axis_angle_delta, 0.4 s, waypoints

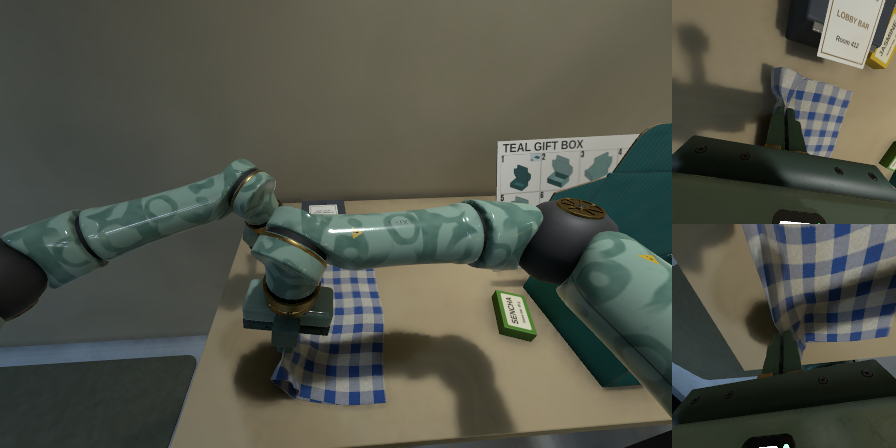R 407 78 78, 0 17 -99, 0 -99 -17, 2. L 602 88 75, 25 -24 -94, 1 -97 25, 2. Base. Head 0 38. Camera 203 0 472, 79 0 -61, 0 -100 0

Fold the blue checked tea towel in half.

right position: 0.1 4.4 -4.3; rotation: 0.79 -0.59 -0.16 0.5; gripper: 0.0
left position: 0.0 4.1 -3.9; gripper: 0.0
base: 0.0 0.0 0.0
